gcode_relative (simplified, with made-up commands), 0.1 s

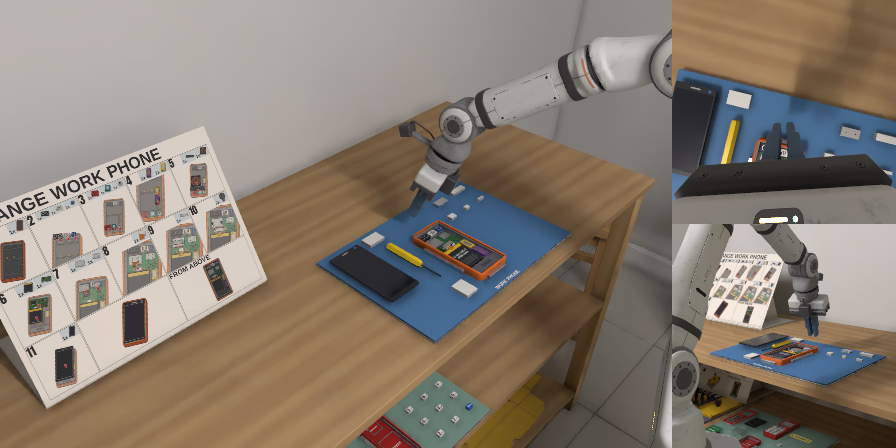R 675 -70 59, 34 0 -94, 2 -100 0, 7. Camera 306 948 775, 39 -72 -58, -88 -47 0

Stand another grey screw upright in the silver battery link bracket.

G91 G1 X-5.7 Y2.8 Z0.6 A-0.8 B4.2 C5.3 S8.7
